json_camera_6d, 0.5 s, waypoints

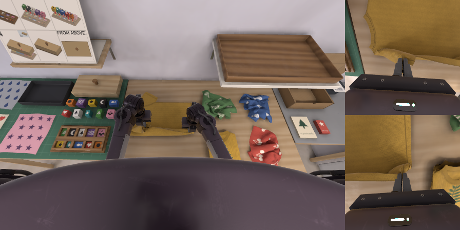R 105 88 783, 0 49 87, 100 1 0, 3. L -165 53 754, 0 49 87, 100 1 -1, 3. Base. Head 0 62. Camera 1603, 0 -47 -88
{"right": {"position": [0.105, 0.088, 0.783], "rotation": [0.010, -0.873, 0.487, 1.000, 0.009, -0.005], "gripper": 0.003}, "left": {"position": [-0.165, 0.053, 0.754], "rotation": [0.009, -0.870, 0.493, 1.000, 0.006, -0.006], "gripper": 0.003}, "base": [0.000, 0.000, 0.000], "head": [0.002, 1.082]}

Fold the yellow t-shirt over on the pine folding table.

{"right": {"position": [0.104, 0.063, 0.806], "rotation": [0.011, -0.788, 0.616, 1.000, 0.010, -0.004], "gripper": 0.000}, "left": {"position": [-0.164, 0.009, 0.801], "rotation": [0.007, -0.791, 0.611, 1.000, 0.010, 0.001], "gripper": 0.000}, "base": [0.000, 0.000, 0.000], "head": [0.003, 1.082]}
